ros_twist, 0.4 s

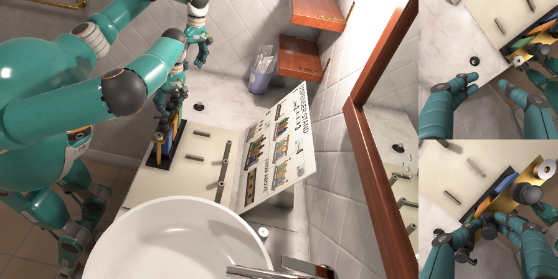R 390 125 159, 0 0 -100, -68 -73 0, 22, tips 0 -20 145, 12 18 146, -12 21 146. L 413 320 226, 1 -1 -100, -64 -77 0, 34, tips 0 26 145, 12 -25 147, -12 -25 146. Base. Camera 584 -647 773, -5 73 -68, 98 18 12

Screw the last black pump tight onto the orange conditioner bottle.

right_twist: {linear: {x: -0.002, y: -0.005, z: -0.001}, angular: {x: 0.01, y: 0.00, z: -1.97}}
right_gripper: {position: 0.007}
right_thumb: {thumb_x: 0.000, thumb_y: 0.000, thumb_z: 0.000}
right_index: {index_x: 0.000, index_y: 0.000, index_z: 0.000}
right_middle: {middle_x: 0.000, middle_y: 0.003, middle_z: 0.000}
left_twist: {linear: {x: 0.000, y: 0.000, z: 0.000}, angular: {x: 0.00, y: 0.00, z: 0.00}}
left_gripper: {position: 0.034}
left_thumb: {thumb_x: 0.000, thumb_y: 0.000, thumb_z: 0.000}
left_index: {index_x: 0.000, index_y: 0.000, index_z: 0.000}
left_middle: {middle_x: 0.000, middle_y: 0.000, middle_z: 0.000}
cmd_vel: {linear: {x: 0.000, y: 0.000}, angular: {z: 0.000}}
